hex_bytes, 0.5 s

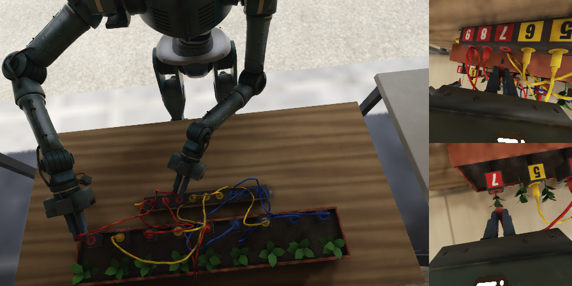R -396 719 43, 21 50 -84, 97 0 24, 11. L -153 811 175, -36 50 -79, 91 0 -41, 11. Base. Camera 1729, -4 92 40, 100 4 0

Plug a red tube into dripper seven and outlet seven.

89F80789E800800800FFF800800800800800800FFF800800800
